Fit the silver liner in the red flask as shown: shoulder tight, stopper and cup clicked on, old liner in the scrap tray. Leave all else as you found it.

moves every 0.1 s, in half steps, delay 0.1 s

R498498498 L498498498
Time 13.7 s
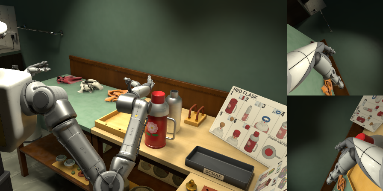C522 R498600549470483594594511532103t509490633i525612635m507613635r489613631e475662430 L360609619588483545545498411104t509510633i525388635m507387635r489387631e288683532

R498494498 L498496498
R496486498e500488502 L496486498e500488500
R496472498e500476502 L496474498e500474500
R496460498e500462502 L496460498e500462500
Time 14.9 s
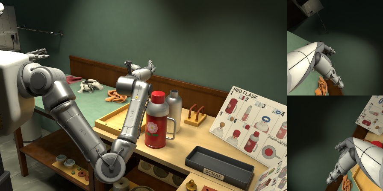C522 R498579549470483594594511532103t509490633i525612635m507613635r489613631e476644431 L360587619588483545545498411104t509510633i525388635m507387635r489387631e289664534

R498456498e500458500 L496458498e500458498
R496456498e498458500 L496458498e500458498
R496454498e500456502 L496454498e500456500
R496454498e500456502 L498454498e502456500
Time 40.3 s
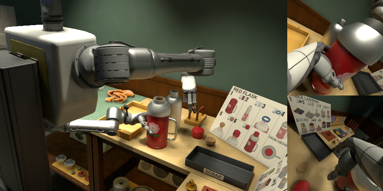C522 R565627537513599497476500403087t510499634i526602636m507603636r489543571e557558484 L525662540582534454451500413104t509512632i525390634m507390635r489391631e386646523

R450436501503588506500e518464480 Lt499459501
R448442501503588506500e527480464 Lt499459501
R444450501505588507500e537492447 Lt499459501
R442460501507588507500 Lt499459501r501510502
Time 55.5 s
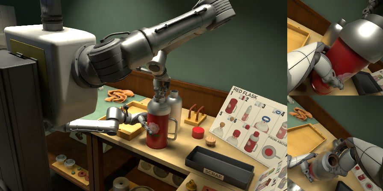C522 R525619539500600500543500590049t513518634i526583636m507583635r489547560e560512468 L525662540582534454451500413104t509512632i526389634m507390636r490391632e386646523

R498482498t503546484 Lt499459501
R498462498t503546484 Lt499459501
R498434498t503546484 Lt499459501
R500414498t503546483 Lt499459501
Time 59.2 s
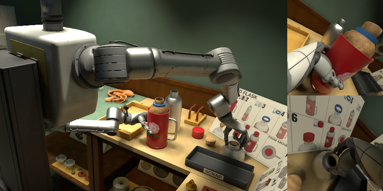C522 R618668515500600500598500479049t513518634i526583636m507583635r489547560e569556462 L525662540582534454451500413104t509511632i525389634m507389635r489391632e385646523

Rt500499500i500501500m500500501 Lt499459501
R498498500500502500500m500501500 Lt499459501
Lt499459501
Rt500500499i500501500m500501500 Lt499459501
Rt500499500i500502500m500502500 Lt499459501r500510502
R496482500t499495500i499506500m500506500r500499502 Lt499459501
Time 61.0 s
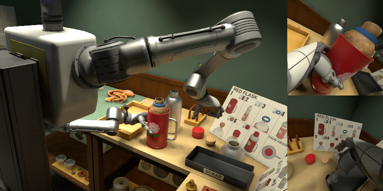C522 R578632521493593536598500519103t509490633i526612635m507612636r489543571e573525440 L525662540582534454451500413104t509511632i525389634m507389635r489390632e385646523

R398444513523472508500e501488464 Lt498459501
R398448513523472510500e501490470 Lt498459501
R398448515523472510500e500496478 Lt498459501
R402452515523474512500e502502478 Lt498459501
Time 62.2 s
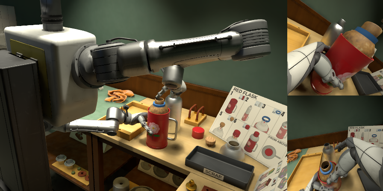C522 R533609528462574556583500556103t509490633i526612635m507612636r489543571e574528426 L525662540582534454451500413104t509511632i525389634m507389635r489390632e386646523

Lt498460500r500509502
Lt498459500
Ri499500500m500497500 Lt498459501i498538502
Ri496500500m498477495 Lt498459501r500508501
Ri493500499m498448478 Lt498459500
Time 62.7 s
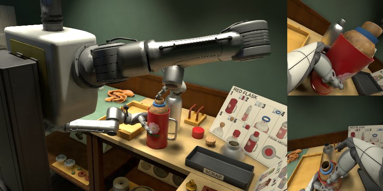C522 R533609528461573556582500557103t509490633i526612635m507612636r489543571e574528425 L525662540582534454451500413104t509511632i525389634m507390636r489391632e386646523

Ri492500499m500442453 Lt498459501
Rm502462453 Lt498459501
Rm502486471 Lt498459501
Lt498459501
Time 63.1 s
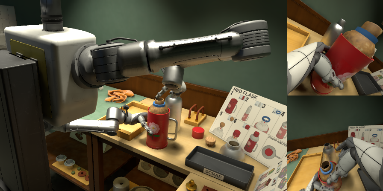C522 R533609528461573556582500557073t509490633i517608636m506550593r489543571e574529425 L525662540582534454451500413104t509511632i525389634m507389636r489391632e386646523

Rm500499495 Lt498459501
Rt501505501i500502499 Lt498459501
R494502503t501508501i499499500 Lt498459501
R491510507t502510501i500496500e503522512 Lt498459501
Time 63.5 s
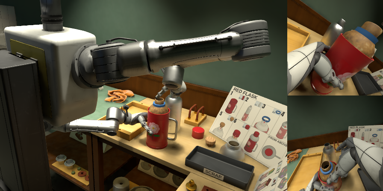C522 R533609528461573556582500557070t509490633i517607636m507547581r489543571e574528425 L525662540582534454451500413104t509511632i525389634m507389636r489391632e386646523

R487518513t502510500i500494499e507538513 Lt498459501
R484524517t502511500e506544523 Lt498459501
R482528520t502511500i500498498e505538533 Lt498459501
R482530522t502511500i500497499 Lt498459501
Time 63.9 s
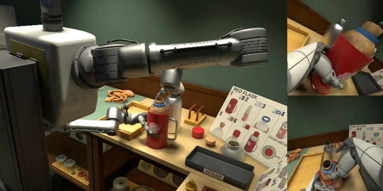C522 R531613531461573556582500557053t511504634i517598636m507547581r489543571e575534428 L525662540582534454451500413104t509511632i525389634m507389636r489391632e386646524

R482530522t502511500i500493500 Lt498459501
R482528520t502511500i500490500 Lt498459501
R482524516t502509500i500489500 Lt498459501
R487520515t501508500i499489500 Lt498459501
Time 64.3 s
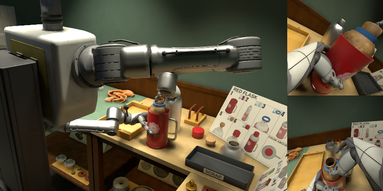C522 R528619535461573556582500557036t513517634i517592636m507547581r489543571e576541435 L525662540582534454451500413104t509511632i525389634m507389636r489391632e386646523

R491514511t501507500i500489500 Lt498459501
R493508505t500502501i500489500 Lt498459501
R494502501t499493500 Lt498459501
Rt500511497i501487497m500500499r500500499 Lt498459501
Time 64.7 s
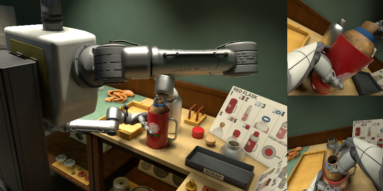C522 R527623538461573556582500557024t514523634i516580636m507547580r489543571e575545439 L525662540582534454451500413104t509511632i525389634m507389636r489391632e386646523

Rt503531490i504473491m500500496r500500497 Lt498459501
R496500500t505545483i507459481 Lt498459501
Rt505542484i507459482m500500496r500500497 Lt498459501
Rt505544483i507456480m500500497r500500497 Lt498459501
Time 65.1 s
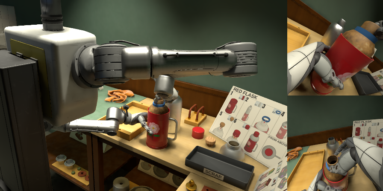C522 R527623538462573556583500557022t514524633i517577635m507547577r489544569e575545439 L525662540582534454451500413104t509511632i525389634m507389636r489391632e386646523

Rt505544483m500500497r500500497 Lt498459501
Rt505544483m500500497r500500497 Lt498459501
Rt505543482m500500497r500501497 Lt498459501
R498482502t504543482m500500497r500501497 Lt498459501
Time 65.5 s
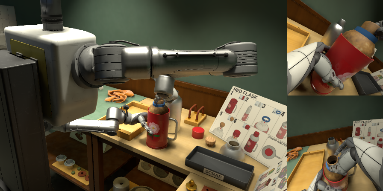C522 R526623538461573556582500557021t514524634i516577635m507547573r489544565e575545439 L525662540582534454451500413104t509511632i525389634m507389636r489391632e386646523

R498460502t504543482m500500497r500501497 Lt498459501
R496428500t504543483m500500497e497440492 Lt498459501
R496400500t504543483m500501497r500501498e493416485 Lt498459501
R498384500t504543483e488408479 Lt498459501
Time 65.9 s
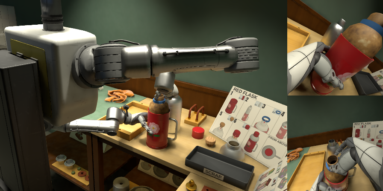C522 R526616538461573556582500557021t514524634i516577635m507547570r489545562e575539438 L525662540582534454451500413104t509512632i525389634m507390636r489391632e386646523

R498378500t504543482m500501499r499502499e484408472 Lt498459501
R498378500t504543482e481412468 Lt498459501
R498376500t504543482e477416464 Lt498459501
R498376498t504543482e473424461 Lt498459501
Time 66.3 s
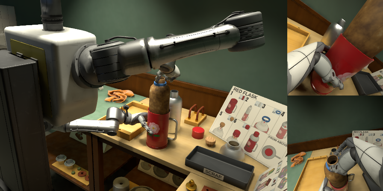C522 R526593538462573556583500556022t514524634i516577635m507548568r489547560e572521433 L525662540582534454451500413104t509511632i525389634m507389636r489391632e386646523

R500380496500502500500t504543483e474430457 Lt498459501
R513406485500510500500t504543483e480452458 Lt498459501
R528438474502518500500t504543483e488476455 Lt498459501
R541470466502522500500t504543482e492490457 Lt498459501
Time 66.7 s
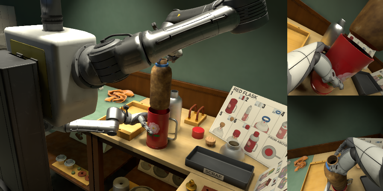C522 R528570537464574557584500554022t514524634i516577635m507548568r488547560e567507424 L525662540582534454451500413104t509511632i525389634m507389636r489391632e386646523

R548488460500526500500t504543482 Lt498459501
R559496449500528500500t504543482 Lt498459501
R572496438500528500500t504543483 Lt498459501
R583496431500528500500t504543483 Lt498459501
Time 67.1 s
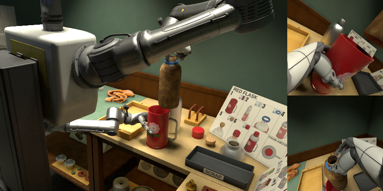C522 R538567529474573563593500538022t514524634i516577635m507548568r488547560e566507414 L525662540582534454451500413104t509511632i525389634m507389636r489391632e386646523

R587498428498528500500t504543482 Lt498459501
R587502430498528498500t504543482e481514424 Lt498459501
R585506431500528498500t503543482 Lt498459501
R580512435500528500500t503543483 Lt498459501
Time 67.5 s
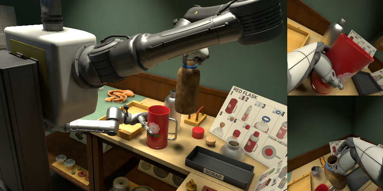C522 R557567514487573567598500519022t514524634i516577635m507548568r488547560e563510396 L525662540582534454451500413104t509511632i525389634m507389636r489391632e386646523

R580520435500530500500t503543483 Lt498459501
R578530437500530500500t503543482 Lt498459501
R576536439498528498500t503543482 Lt498459501
R574544439498528498500t503543482 Lt498459501
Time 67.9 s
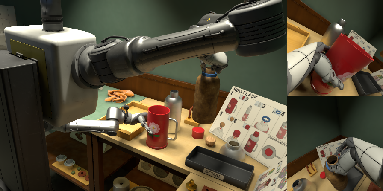C522 R575572501501573569600501499022t514524634i516577635m507548568r488547560e559515384 L525662540582534454451500413104t509511632i525389634m507389636r489391632e386646523

R574550441500528500500t503543483 Lt498459501
R569556444500526500500t503543482 Lt498459501
R565562448500524498500t503543482 Lt498459501
R557564453498518498500t503543482 Lt498459501
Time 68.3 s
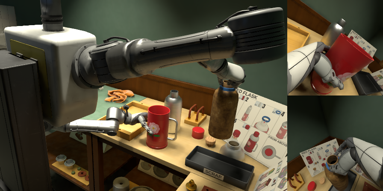C522 R592583488513573567598501480022t514524634i516577635m507548568r488547560e558518379 L525662540582534454451500413104t509511632i525389634m507389636r489391632e386646523

R548566460500512500500t503543482 Lt498459501
R539564467500506500500t503543482e509506513 Lt498459501
R531562473t503543482e511508513 Lt498459501
R520556482t503543483e514510519 Lt498459501
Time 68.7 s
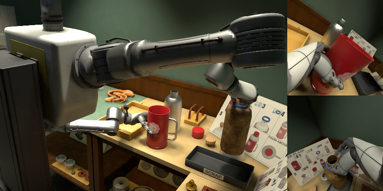C522 R603597480519573565596501471022t514524634i516577635m507548568r488547560e559521379 L525662540582534454451500413104t509511632i525389634m507389636r489391632e386646523

R511556487t503543482 Lt498459501
R503542494t503543482 Lt498459501
R498530498t503543482 Lt498459501
R496512500t503543482 Lt498459501
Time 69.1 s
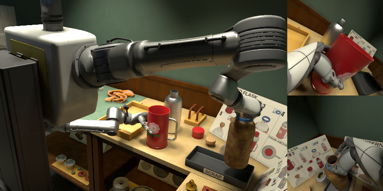C522 R607609477519573565596500471022t514524634i516577635m507548568r488547560e561523382 L525662540582534454451500413104t509512632i525389634m507390636r489391632e386646523

R496502498t503543482 Lt498459501
Rt502543482 Lt498459501
Rt502543482 Lt498459501
Rt502543482 Lt498459501
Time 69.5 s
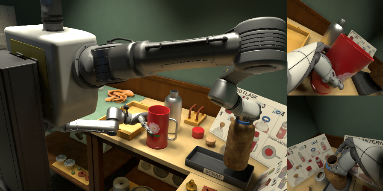C522 R607611477520573565596500471022t514524634i516577635m507548568r488547560e562524383 L525662540582534454451500413104t509511632i525389634m507389636r489391632e386646523

Rt502543482 Lt498459501
R496496502t502543482 Lt498459501
R496494504t502543482 Lt498459501
R496494502t502543482 Lt498459501
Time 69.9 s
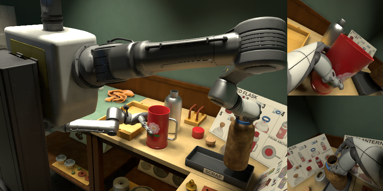C522 R607611477520573565596500471022t514524634i516577635m507548568r488547560e562524383 L525662540582534454451500413104t509511632i525389634m507389636r489391632e386646523

Rt502543482 Lt498459501
Rt502543482 Lt498459501
Rt502543482 Lt498459501
R498502500t502543482 Lt498459501
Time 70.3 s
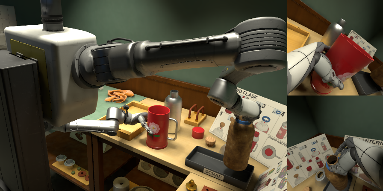C522 R607611477520573565596500471022t514524634i516577635m507548568r488547560e562524384 L525662540582534454451500413104t509511632i525389634m507389636r489391632e386646523

R498520500t502543482 Lt498459501
R500538500t502543482 Lt498459501
R498550498t502543482 Lt498459501
R496548500500502498500t502543482 Lt498459501
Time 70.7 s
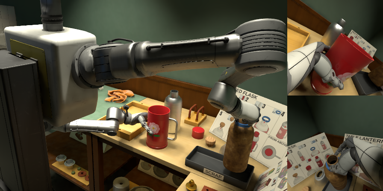C522 R607616477520573565596500471022t514524634i516577635m507548568r488547560e564525386 L525662540582534454451500413104t509511632i525389634m507389636r489391632e386646523

R496538498t502543482 Lt498459501
R496524500t502543483 Lt498459501
R496510498t502543483 Lt498459501
Rt502543482 Lt498459501
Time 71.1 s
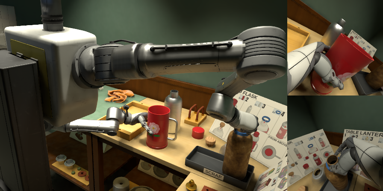C522 R607625477521573565595500470022t514524634i516577635m507548568r488547560e567530390 L525662540582534454451500413104t509511632i525389634m507389636r489391632e386646523

Rt502543482 Lt498459501
Rt502543482 Lt498459501
R498496500t502543483 Lt498459501
Rt502543483 Lt498459501
Rt502543483 Lt498459501
Rt502543482 Lt498459501
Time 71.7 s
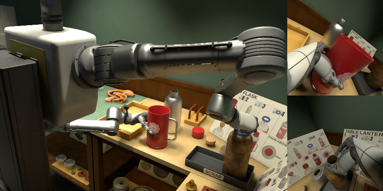C522 R607625477521573565595500470022t514524634i516577635m507548568r488547560e567530390 L525662540582534454451500413104t509511632i525389634m507389636r489391632e386646523

R496498502t500531490i505467489 Lt498459501
R496500502t500509498i502490498 Lt498459501
R496500502500502500500t500499500i499500500 Lt498459501
Ri499501500 Lt498459500
Lt498459500
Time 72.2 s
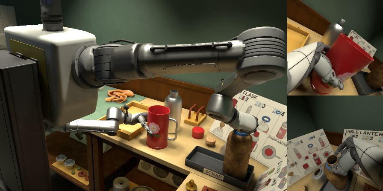C522 R607625477521573565595500470024t514523634i517578635m507548568r488547560e567530390 L525662540582534454451500413104t509511632i525389634m507389636r489391632e386646523

R498500500500502500500t500500499i500501500 Lt498459500
R498496498t500498500i500502500 Lt498460500
R495480489500498500500t499493500i500507500m500499504r500498504 Lt498459500
R489458485500494500500t499490500i500512499m500498507r500499505 Lt498459500
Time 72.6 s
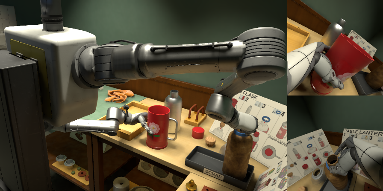C522 R607625477522573565595500468027t514521633i516581635m507548568r488547560e567530391 L525662540582534454451500413104t509511632i525390634m507390636r489391632e386646523

R478438496500492500500t499490500i500515499m500498508r500499506 Lt498459500
R470428519502488500500t499491500i500512500m500500507r501499506 Lt498459500
R461436553502482500500t499491500i500509500m500501505r501499505 Lt498459500
R453452578502476498500t498490500i500508500m500501504r501498504 Lt498460500
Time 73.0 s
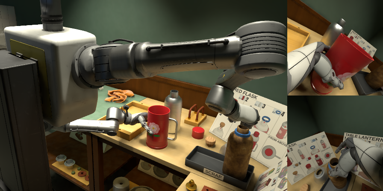C522 R604614477518573566596500474044t512510633i516596635m507546576r489545567e563525383 L525662540582534454451500413104t509511632i525389634m507389635r489390632e386646523

R447474594502474498500t498489500i500509500e523496552 Lt498460500
R445490595502476500500t498489500i500510500 Lt498460500
R443500595504478500500t498490499i500508499r500500501 Lt498459500
R443506595504478500500t499493499 Lt498459500
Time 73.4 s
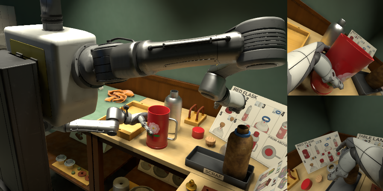C522 R594608495507572569600500490064t510497634i516608635m507547580r490543571e566524392 L525662540582534454451500413104t509511632i525390634m507390636r489391632e386646523

R443508595502476500500e527514583 Lt498459500
R445508597502476500500e524512587 Lt498459500
R443506597504478500500i500504499e520514586 Lt498459500
R443508597504478500500e516516586 Lt498460500
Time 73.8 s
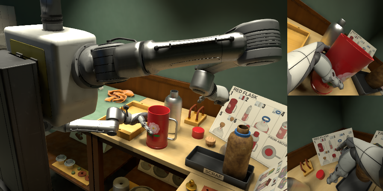C522 R582610515495571570600500506071t509490633i516608635m507547580r490543571e572527408 L525662540582534454451500413104t509511632i525389634m507389635r489390632e386645523

R443508597502476500500e510516589 Lt498459500
R445506595502478500500e506516589 Lt498459500
R445506595502478500500e502516589 Lt498459500
R445504595504478500500e498514588 Lt498459500
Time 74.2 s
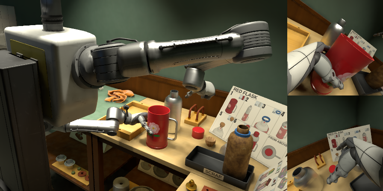C522 R571612535484570570597500522073t509490633i516612634m507547580r490543571e574530426 L525662540582534454451500413104t509511632i525390634m507390636r489391632e386646524

R448504590504478500500 Lt498459500
R452504580502482500500 Lt498459500
R460504567502484500500 Lt498460500
R469502553502488500500 Lt498459500
